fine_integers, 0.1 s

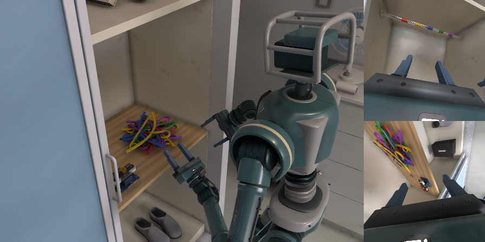R 387 -84 179, 66 29 -69, -75 16 -64, 90. L 391 173 263, 84 -18 52, -17 -98 -6, 60. Base. Camera -239 1005 1084, 48 -68 -55, -82 -57 -1
38666,-8358,17904,-16303,17108,-3354,9000,39097,17258,26341,14740,-2092,26250,5977,0,0,0

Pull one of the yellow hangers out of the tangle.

38852,-8369,17781,-16316,17125,-3321,9000,39347,17167,26235,14809,-2003,26180,5977,3327,-1267,0
